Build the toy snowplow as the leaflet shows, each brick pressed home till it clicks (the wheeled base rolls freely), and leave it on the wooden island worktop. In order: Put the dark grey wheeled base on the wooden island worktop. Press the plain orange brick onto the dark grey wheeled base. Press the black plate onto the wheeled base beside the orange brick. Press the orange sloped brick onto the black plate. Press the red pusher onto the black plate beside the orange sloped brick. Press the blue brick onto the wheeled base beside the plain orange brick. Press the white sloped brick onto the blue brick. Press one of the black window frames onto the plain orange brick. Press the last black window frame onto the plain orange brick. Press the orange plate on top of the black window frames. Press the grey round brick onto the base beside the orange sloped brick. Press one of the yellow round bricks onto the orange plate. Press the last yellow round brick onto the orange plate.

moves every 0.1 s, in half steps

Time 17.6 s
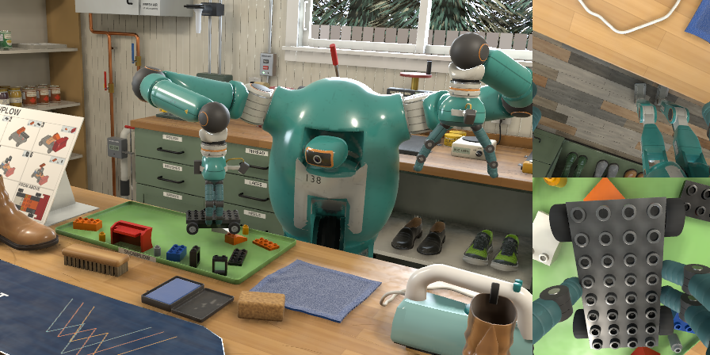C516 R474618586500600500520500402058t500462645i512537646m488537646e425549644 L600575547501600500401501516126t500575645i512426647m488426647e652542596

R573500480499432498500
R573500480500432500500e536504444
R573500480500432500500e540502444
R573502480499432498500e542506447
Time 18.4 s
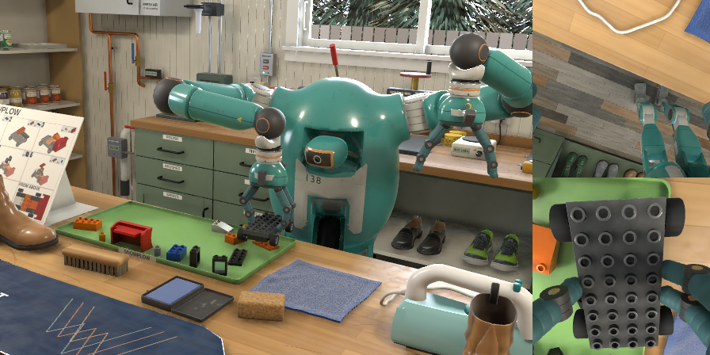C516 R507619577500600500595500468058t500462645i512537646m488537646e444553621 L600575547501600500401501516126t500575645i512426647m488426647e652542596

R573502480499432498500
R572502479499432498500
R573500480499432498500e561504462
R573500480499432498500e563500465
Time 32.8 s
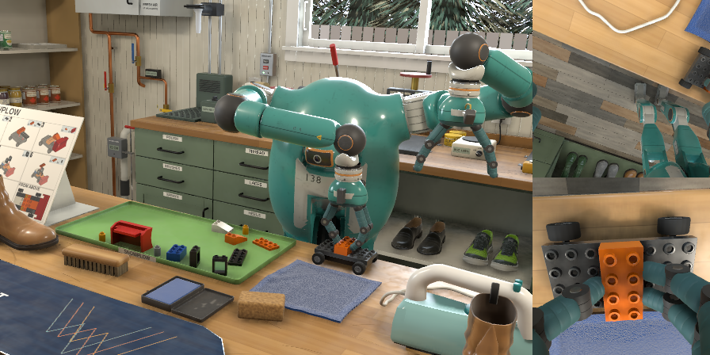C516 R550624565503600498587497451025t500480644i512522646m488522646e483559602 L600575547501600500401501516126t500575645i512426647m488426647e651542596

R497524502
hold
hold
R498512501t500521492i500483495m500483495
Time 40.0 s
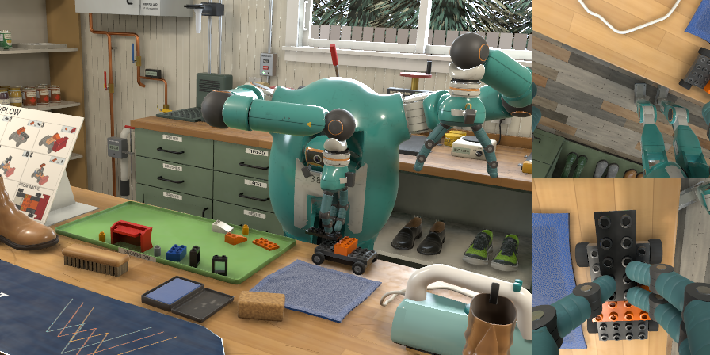C516 R542618571498600500550501587007t500487646i512512647m488512647e475557604 L600575547501600500401501516126t500575645i512426647m488426647e652542596

R502524499
R502520499500500500500
R500512500
R500506500
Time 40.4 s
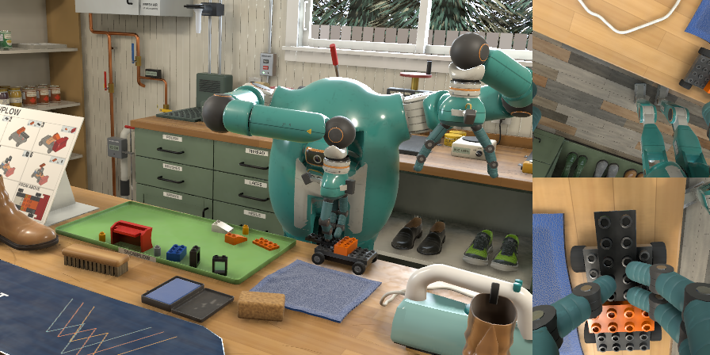C516 R542621570498600500550501587007t500487646i512512647m488512647e476560604 L600575547501600500401501516126t500575645i512426647m488426647e652542596

hold
hold
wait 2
R500502500
R500504500
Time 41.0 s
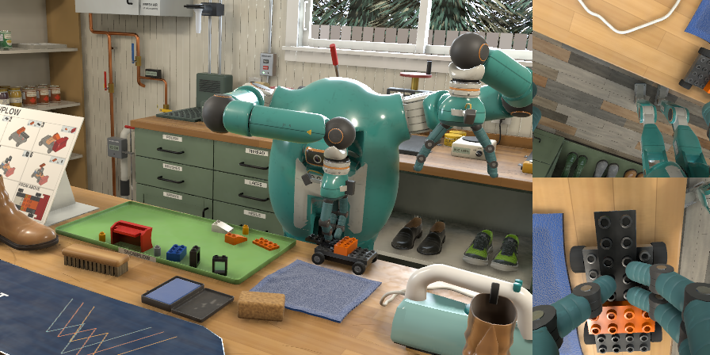C516 R542622570498600500550501587007t500487646i512512647m488512647e476560604 L600575547501600500401501516126t500575645i512426647m488426647e652542596

hold
R500502500
R500502500
R500506500
R500510500
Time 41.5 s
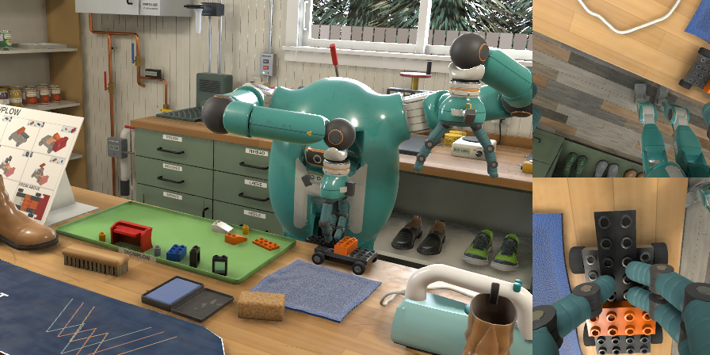C516 R542622570498600500550501587007t500487646i512512647m488512647e476560604 L600575547501600500401501516126t500575645i512426647m488426647e652542596

R498514501e499500498
R498518501
R498522501
R500520500
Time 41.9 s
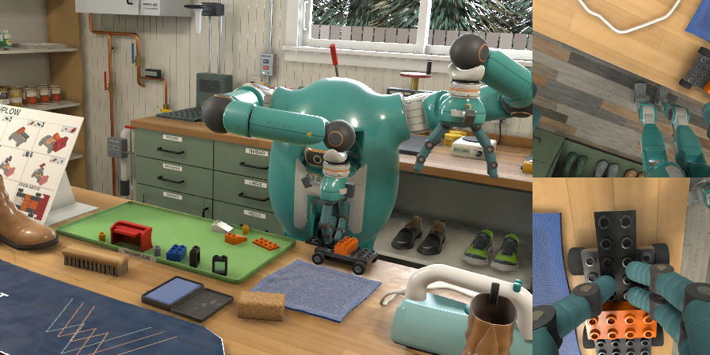C516 R542623570498600499550501587008t500487645i512512647m488512647e476560603 L600575547501600500401501516126t500575645i512426647m488426647e652543595

R498520501
hold
hold
hold
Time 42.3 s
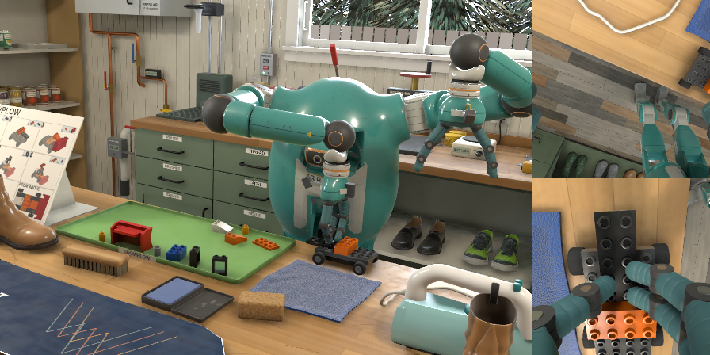C516 R542623570499600499550501587008t500487645i512512647m488512647e476560603 L600575547501600500401501516126t500575645i512426647m488426647e652543595

hold
hold
R498518501 Lt500499500i500501500m500501500
R498510501t500514494i500489495m500489495 Lt500491500i500509500m500509500
R500504500t500506497i500496497m500496497 Lt500488500i500512500m500512500
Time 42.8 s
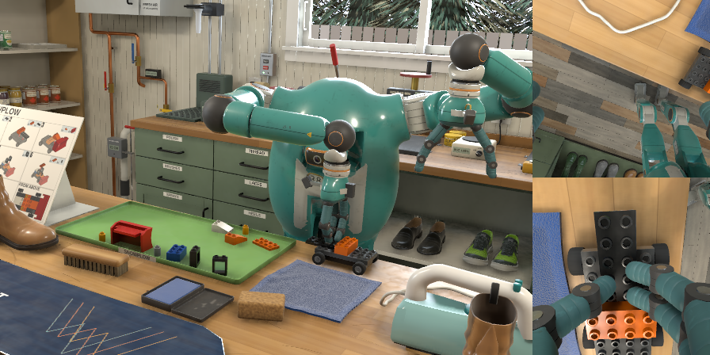C516 R542623570498600500550501587008t500487645i512512647m488512647e476560603 L600575547501600500401501516122t500570646i512431647m488431647e652543595

R500502500t500498499i500503499m500503499 Lt500489500i500511500m500511500
Rt500495500i500505500m500505500 Lt500491500i500511500m500511500
Rt500494501i500505500m500506500 Lt500493500i500511500m500511500
R500498500t500494501m500504500 Lt500494500i500511500m500511500
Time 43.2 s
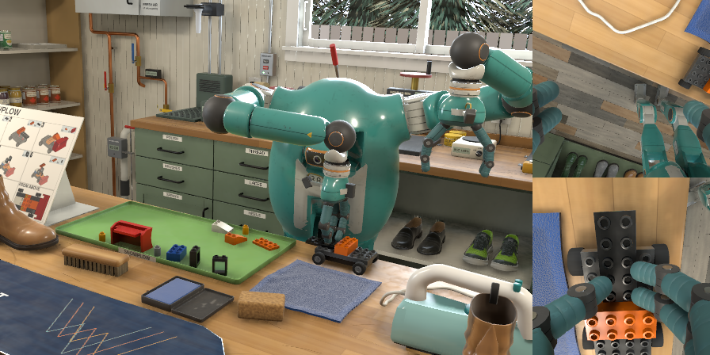C516 R542623570498600500550501587016t500483645i512516646m488516646e476560603 L600575547501600500401501516097t500559646i512445647m488445647e652542595

R500488500t500495501 Lt500494500i500511500m500511500
R496476500t500495500i500504500m500504500 Lt500494500i500511500m500511500
R478464509t500489500i500511500m500511500 Lt500493500i500511500m500511500
R460458518498504501500t500491500i500511500 Lt500492500i500511500m500511500
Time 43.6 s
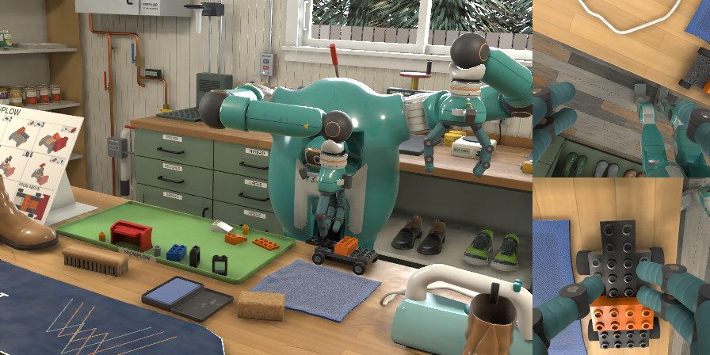C516 R539617572498600500550501586031t500475646i512522646m488523646e474558604 L600575547501600500401501516077t500552646i512457647m488457647e652542596

R452470521500524500500 Lt500491500i500505500m500505500
R453488520502544499500 Lt500491500i500505500m500505500
R457498518502556499500e460488518 Lt500491500i500504500m500504500
R460498518500562500500 Lt500491500
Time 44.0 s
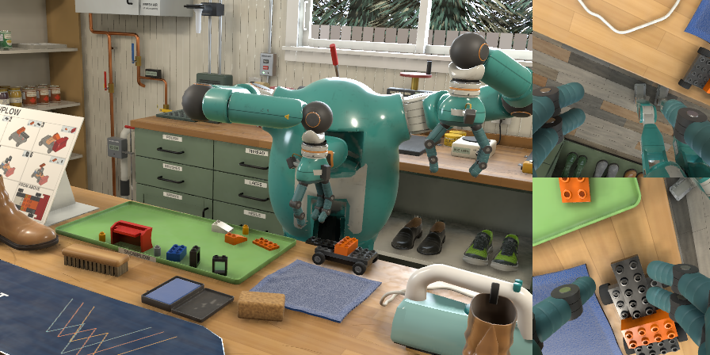C516 R529614576499600500577501564040t500471646i512528646m488528646e463554608 L600575547501600500401501516061t500541646i512463647m488463647e652542596

R453498520500566500500 Lt500498499i500504499m500504499
R445502525503566501500 Lt500489498i500511498m500511498
R437500528502566499500 Lt500497499i500502499m500502499
R434500527500564500500 Lt500488498i500507499m500507499
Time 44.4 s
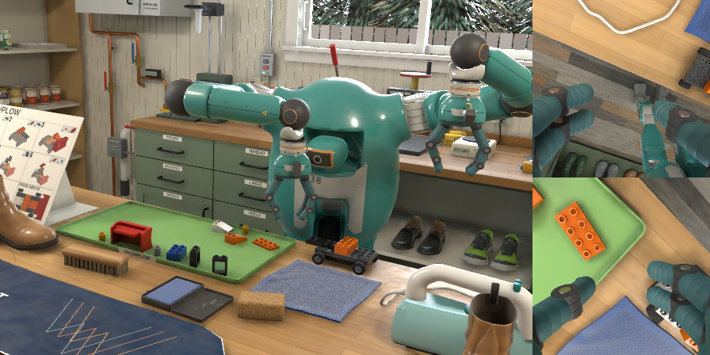C516 R516614582500600500598500519040t500471646i512529646m488528646e452553615 L600575547501600500401501516046t500533645i512470646m488470646e652542596

R433502528500564500500 Lt500502501i500495501m500495501
R435500529500564500500e446486546
R443500526500566500500e454486543
R452502521503566501500e464490537
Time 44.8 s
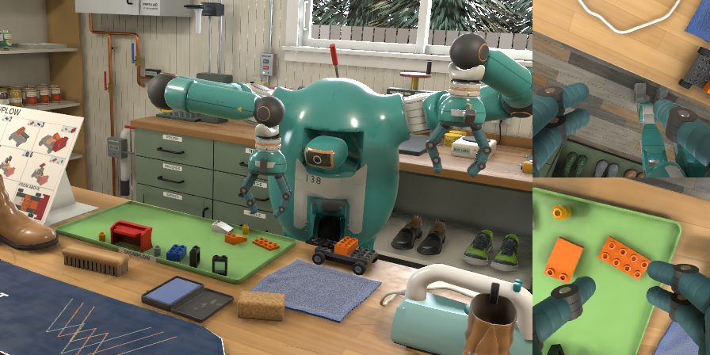C516 R503614587500600500595500470040t500471646i512529646m488528646e439551625 L600575547501600500401501516052t500535646i512466647m488466647e652543595

R460502518502564499500
R463502516500562500500
R458504519501546502500
R452506521501526502500
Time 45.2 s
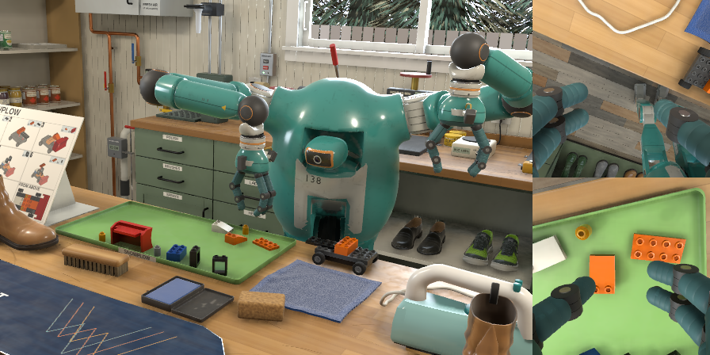C516 R494614592500600500577500436041t500471646i512529646m488528646e433549633 L600575547501600500401501516052t500535646i512466647m488466647e652543596

R458508517500510500500
R474508512
R487506506
hold
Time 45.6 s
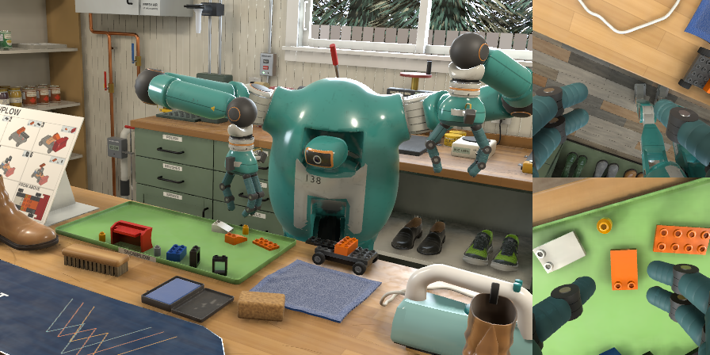C516 R488616594500600500575500434041t500471646i512529646m488528646e428550638 L600575547501600500401501516052t500535646i512466647m488466647e652543595

hold
hold
R497510495 Lt500495500i500504500m500504500
R493522488500502500500 Lt500488500i500512500m500512500
R489538483 Lt500488500
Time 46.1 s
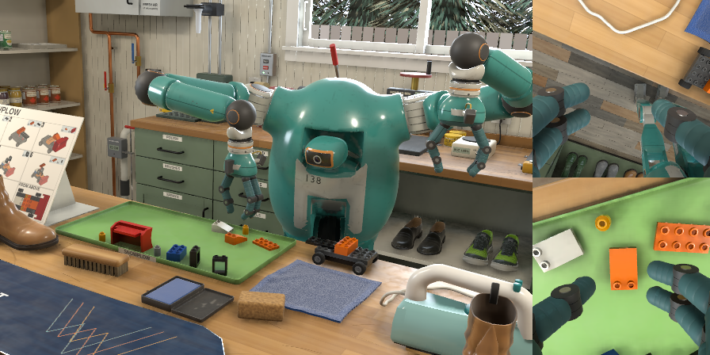C516 R488618593500600500575500434041t500471646i512529646m488528646e428551638 L600575547501600500401501516045t500531646i512469647m488469647e652543596

R488550481 Lt500495500i500508500m500508500
R493552485 Lt500492498i500506499m500506499
R498546494 Lt500497500i500503500m500503500
R500534500e502510496 Lt500491497i500506498m500506498
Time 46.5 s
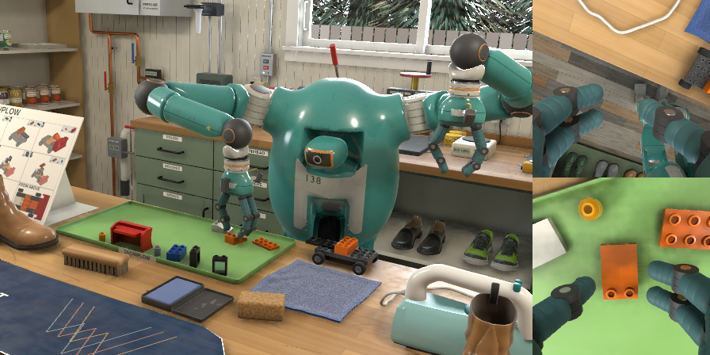C516 R486629590500600500575500433041t500471646i512529646m488528646e429556636 L600575547501600500401501516026t500521645i512478646m488478646e652543595

R500522500 Lt500483494i500513496m500513496
R500510500 Lt500497500i500502500m500502500
Lt500505503i500498502m500498502
Lt500510504
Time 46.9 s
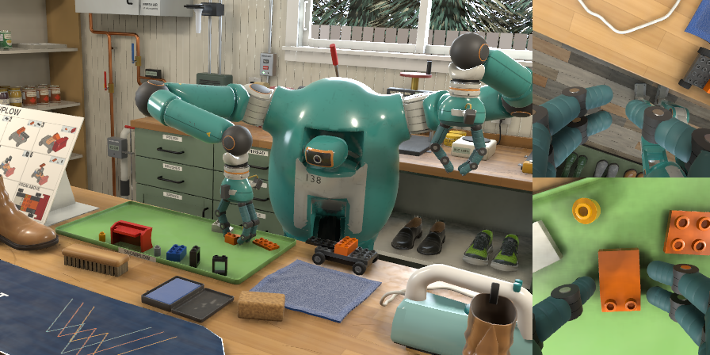C516 R486632590500600500575500433041t500471646i512529646m488528646e429557636 L600575547501600500401501516014t500515644i512484645m488484645e652542596

Rt500505500i500496500m500496500 Li500496501m500496501
Ri500495500
Rt500505500m500496500 Li500499500m500499500
Rt500505500i500495500m500496500
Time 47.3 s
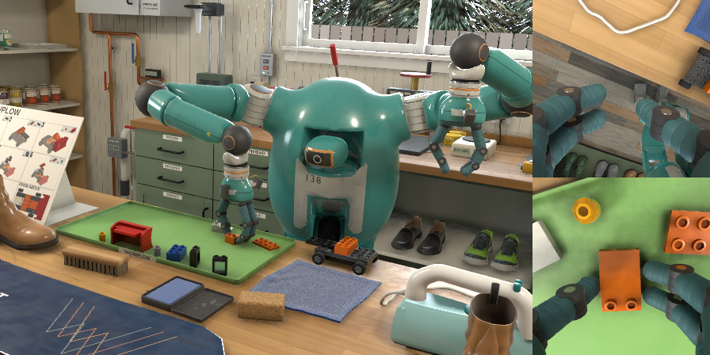C516 R486632590500600500575500433032t500475646i512525646m488525646e429557636 L600575547501600500401501516023t500520646i512480646m488480646e652542596

Rt500505500i500495500m500496500
Rt500505500i500495500m500496500
Rt500505498i500497499
Rt500516494i500489496m500489497
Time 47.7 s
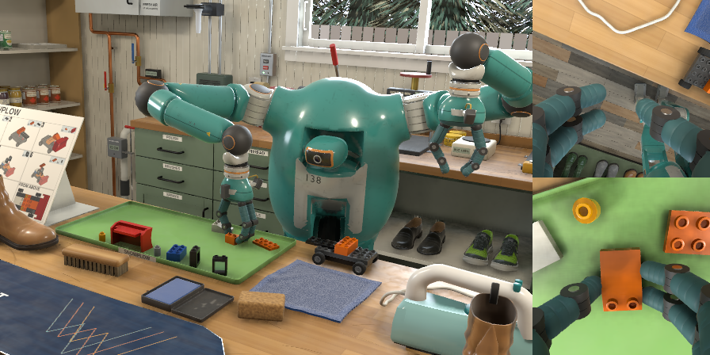C516 R486632590500600500575500433028t500478646i512523647m488523647e429557636 L600575547501600500401501516023t500521646i512480647m488480647e652542596

Rt500526488i500481493m500481493
Rt500528486i500478491m500478491
Rt500528486i500477491m500478491
Rt500527487
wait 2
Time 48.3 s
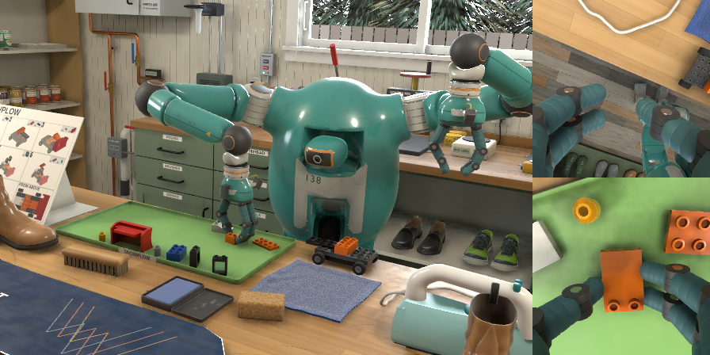C516 R486632590500600500575500433025t500480645i512522646m488522646e429557636 L600575547501600500401501516023t500521646i512480647m488480647e652542596

R500488500 Lt500495500i500505500m500505500
R502470499
R513448494 Lt500495500i500505500m500505500
R529434489500498500500 Lt500495500i500505500m500505500
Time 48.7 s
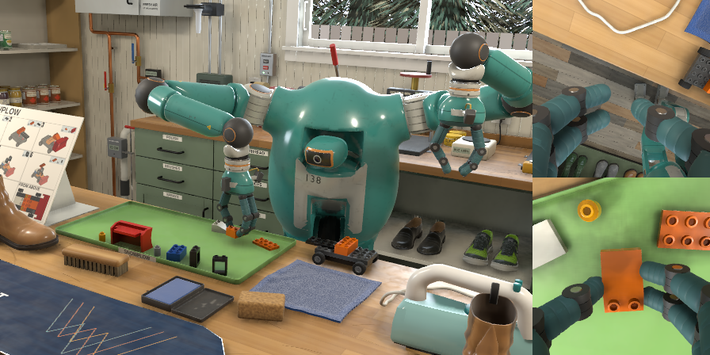C516 R487625589500600500575500433025t500480645i512522646m488522646e429554636 L600575547501600500401501516015t500516646i512484647m488484647e652542596

R544444484500482500500 Lt500495500i500505500m500505500
R554462480500464500500 Lt500495500i500505500m500505500
R551478480500448500500 Lt500495500i500505500m500505500
R545488481500438500500e533496465 Lt500495500i500505500m500505500
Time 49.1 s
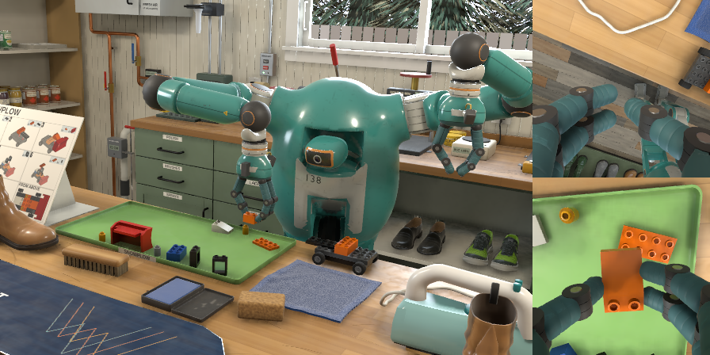C516 R498616585500600500589500454025t500480645i512522646m488522646e436552628 L600575547501600500401501516004t500511646i512489647m488489647e652542596

R548494482499434498500 Lt500495500i500505500m500505500
R557496481499434498500 Lt500498500i500503500m500503500
R566498477499434498500 Lt500493497i500506498m500506498
R570500472499434498500 Lt500484491i500513494m500513494
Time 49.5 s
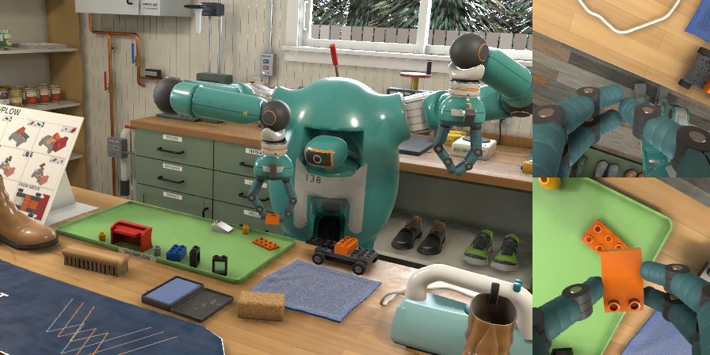C516 R510615581501600500600499502025t500480645i512522646m488522646e445553619 L600575547501600500401501516000t500506645i512494647m488494647e651542596

R572500471500432500500 Lt500475485i500519490m500519490
R571500474500432500500e563504458 Lt500478486
R563500477499434498500e557502467 Lt500486492i500512494m500512494
R554502480499434498500e550506474 Lt500493496i500506497m500506497
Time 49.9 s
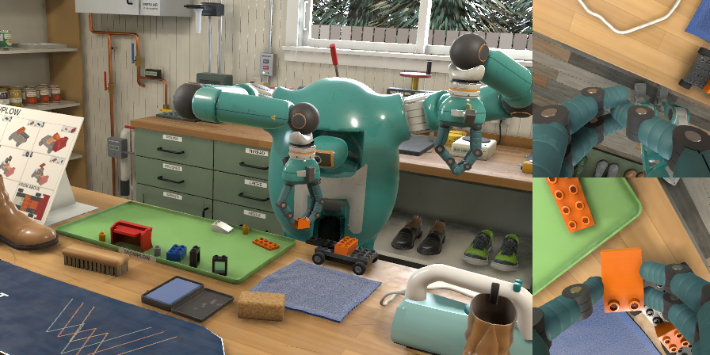C516 R525615575501600501586499551025t500480645i512522646m488522646e459555610 L600575547501600500401501516000t500501643i512497645m488497645e651543595

R546500483499434498500 Lt500499499i500501499m500501499
R541502486499436498500 Lt500502501i500498501m500498501
R544504484499452498500 Lt500502500
R550506482500472500500
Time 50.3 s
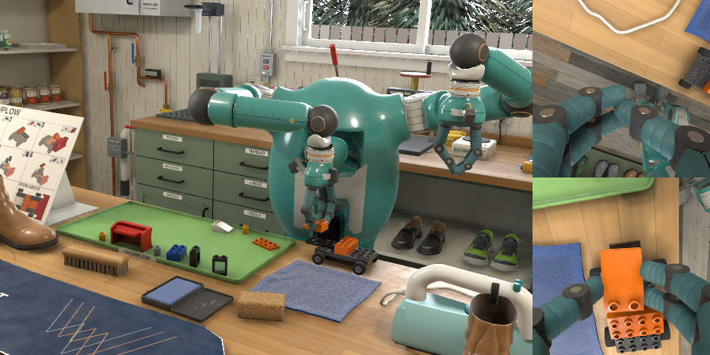C516 R535616572501600501555498583025t500480645i512522646m488522646e468557606 L600575547501600500401501516000t500503644i512495646m488495646e652542596

R544508484500488500500
R529510489
R513506494
R503502498
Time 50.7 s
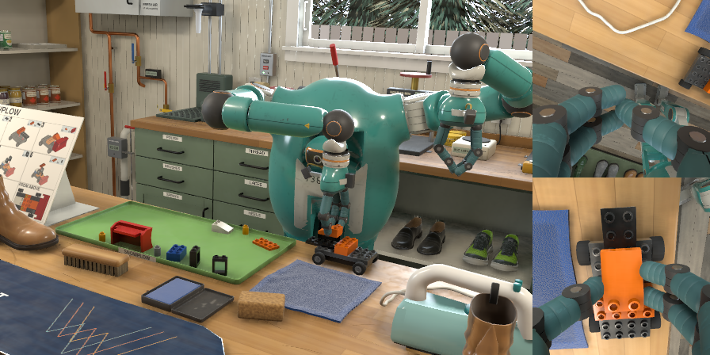C516 R542617569500600502551498586025t500480645i512522646m488522646e475558604 L600575547501600500401501516000t500504644i512495646m488495646e652542596

hold
hold
R500510500 Li500501500m500501500
R500520500 Lt500499501
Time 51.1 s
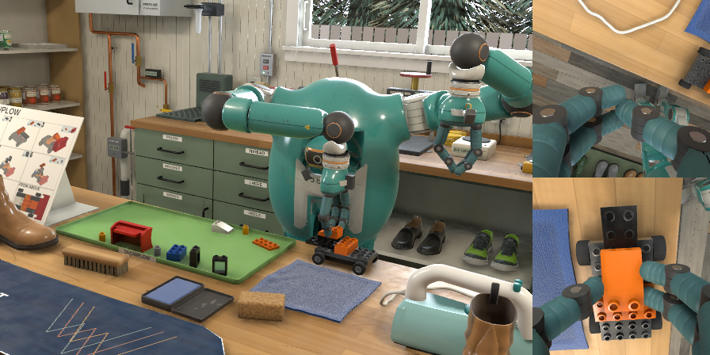C516 R542619569501600501551499586025t500480645i512522646m488522646e475558604 L600575547501600500401501516000t500504644i512496646m488496646e652542596

R501522502
R503516501t500526488m500477491 Lt500499500
hold
R499502498
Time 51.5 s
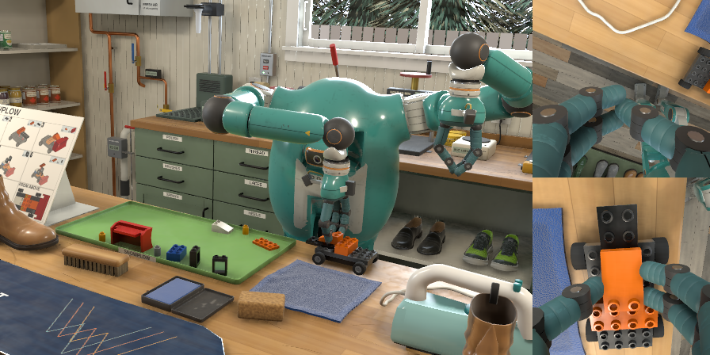C516 R543621569501600501551498586025t500480645i512522646m488522646e476560603 L600575547501600500401501516000t500504644i512495646m488495646e652542596

Lt500498500i500502499m500502499
hold
hold
R500502500501500502500 Lt500499500
R500504500
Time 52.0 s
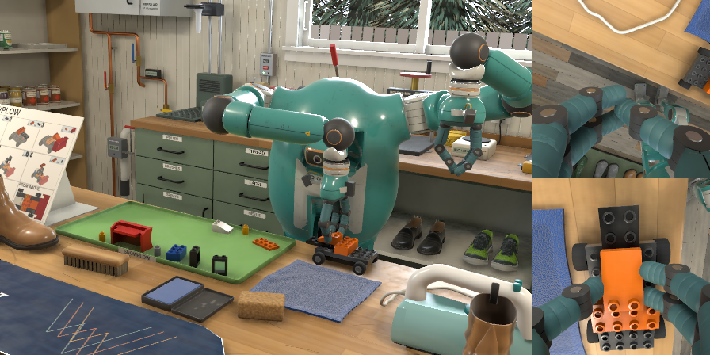C516 R542622569500600502551498586025t500480645i512522646m488522646e476561603 L600575547501600500401501516000t500503645i512496646m488496646e652542596

R500504500 Li500501500m500501500
hold
R500502500
R500504500
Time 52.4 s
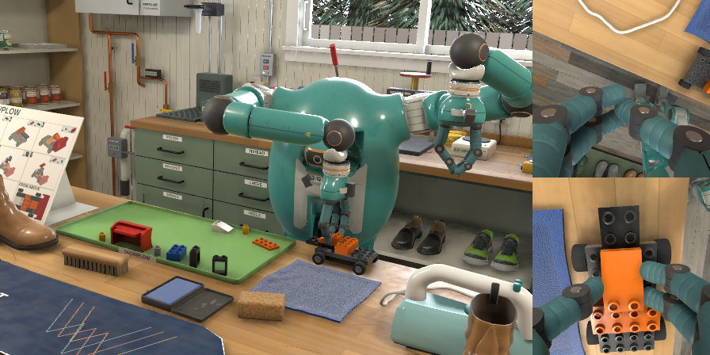C516 R542622569500600502551498586025t500480645i512522646m488522646e476561603 L600575547501600500401501516000t500503645i512495647m488495647e652542596

R500508500 Lt500500499
R500512500 Lt500500499
R500516500 Lt500499500
R498520501 Li500502499m500502499
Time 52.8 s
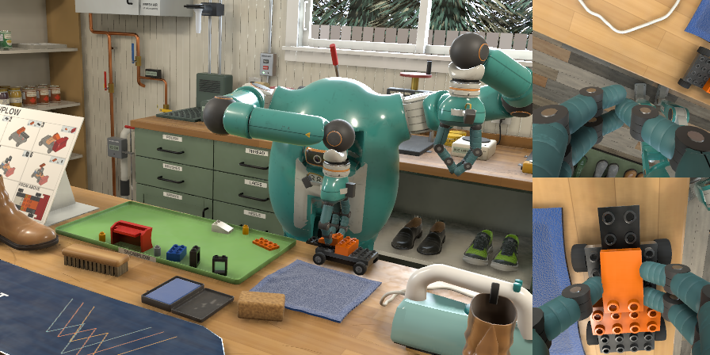C516 R542622569500600501551499586025t500480645i512522646m488522646e476561603 L600575547501600500401501516000t500504645i512496647m488496647e652542596

R498524501e500504500 Lt500498500
R498526501t500528487i500478492m500479492 Lt500499499i500501499m500501499
R498528501 Lt500500499
hold
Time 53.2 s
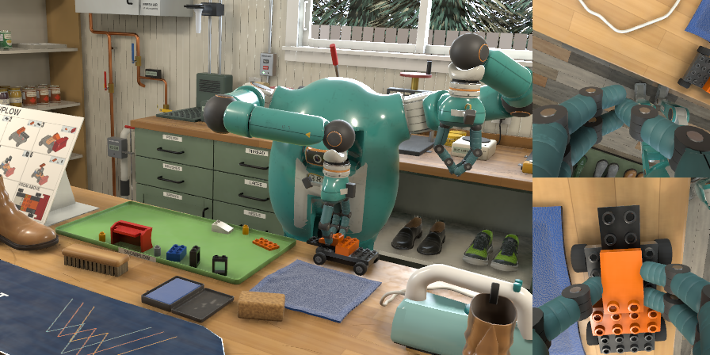C516 R543623569501600501551499586025t500480644i512522646m488522645e476560603 L600575547501600500401501516000t500504644i512496646m488496646e651542596

R497526502 Lt500498499i500502499m500502499
hold
Li500502499
Lt500498500
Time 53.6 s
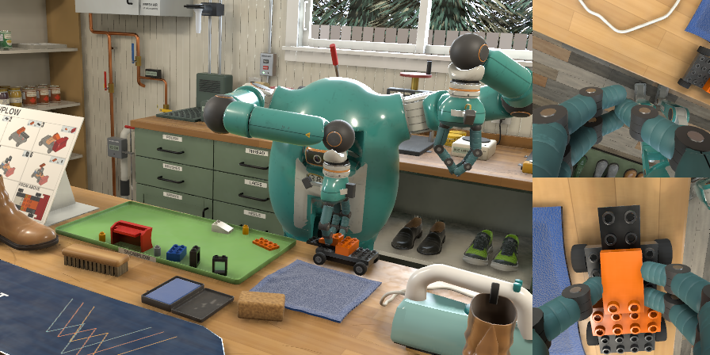C516 R543623569501600501551499586025t500480644i512522646m488522645e476560603 L600575547501600500401501516000t500504644i512496646m488496646e651543596

R497518502
R497510502 Lm500502499
R498502501
R498496501 Lt500499500i500502500m500502500
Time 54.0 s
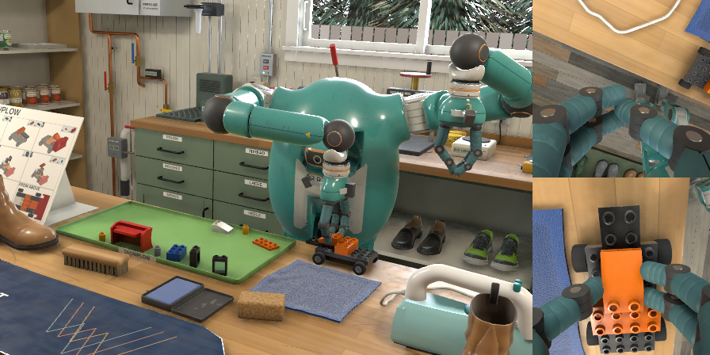C516 R542622569500600502551498586025t500480645i512522646m488522646e476560603 L600575547501600500401501516000t500503645i512496646m488496646e652543595

hold
hold
Lt500500499i500501500m500501500
Lt500501500
hold
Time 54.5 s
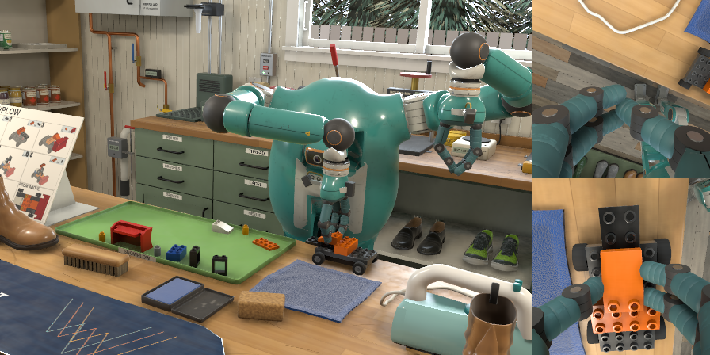C516 R542622569500600502551499586025t500480645i512522646m488522646e476560603 L600575547501600500401501516000t500505645i512496647m488496647e652542596

Lt500499500i500502499m500502499
hold
Li500501499m500501499
hold
hold
hold
hold
Li500502499m500502499
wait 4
R501502502
R501504502497498499500
hold
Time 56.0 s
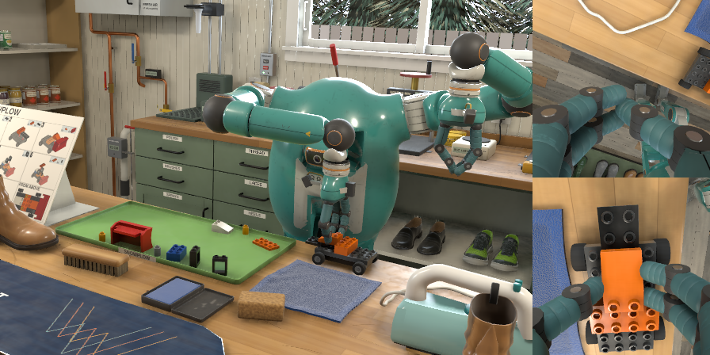C516 R542622569500600501550499586025t500480645i512522646m488522646e476560603 L600575547501600500401501516000t500504645i512496646m488496646e652542596

R500502500500500500500
R500502500
R500504500
R500508500
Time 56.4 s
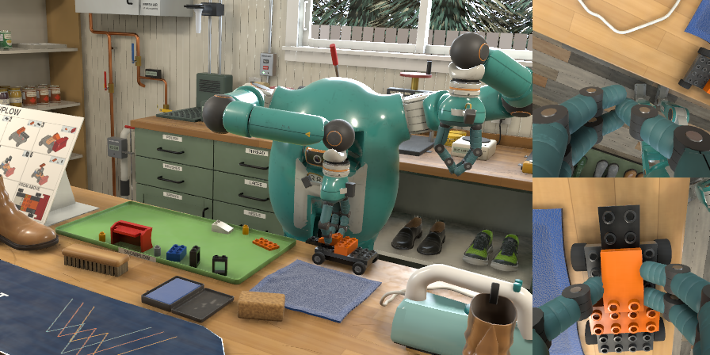C516 R542623569500600501550499586025t500480645i512522646m488522646e476560603 L600575547501600500401501516000t500504645i512496646m488496646e652542596

R500512500
R500516500
R500520500
R498522501
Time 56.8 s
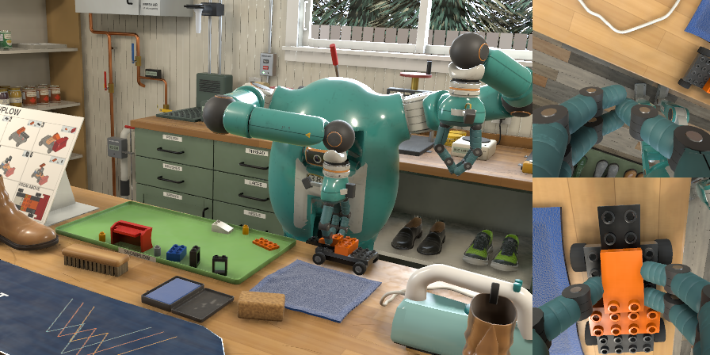C516 R543623569500600501550499586025t500480644i512522646m488522646e476561603 L600575547501600500401501516000t500504645i512496646m488496646e651542596

R498522501
R497522502
hold
hold
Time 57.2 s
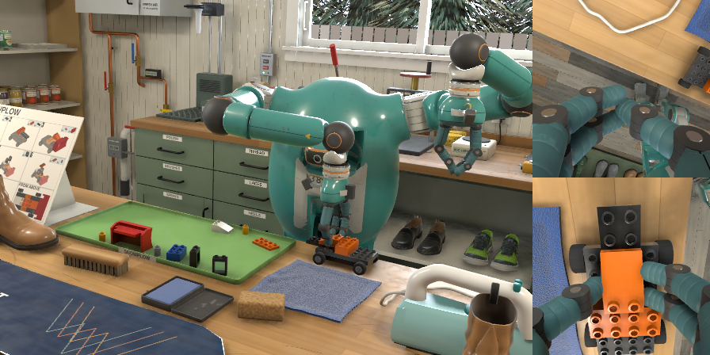C516 R543624569501600500550499586025t500480644i512522646m488522645e476561603 L600575547501600500401501516000t500504645i512496646m488496646e651542596

hold
hold
hold
hold
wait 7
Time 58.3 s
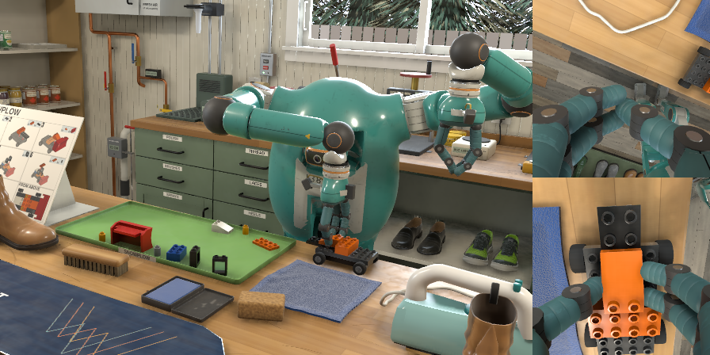C516 R543624569501600500550499586025t500480644i512522646m488522645e476561603 L600575547501600500401501516000t500504645i512496646m488496646e651542596

hold
R498512501t500521491i500483495m500484495
R500504500t500507498i500494499m500494499
Rt500499500i500501500m500501500
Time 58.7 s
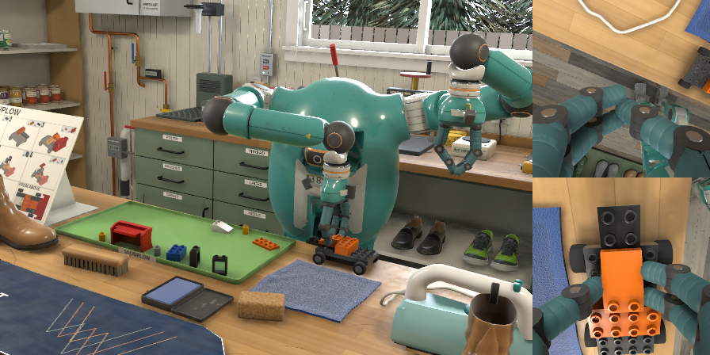C516 R543623569500600501550499586026t500479645i512523646m488523646e476561603 L600575547501600500401501516000t500504645i512496646m488496646e652543596

R500504500t500498500i500502500m500502500
Rt500497500i500503500m500503500
R500502500t500497500i500503500m500503500
R500494500t500497500
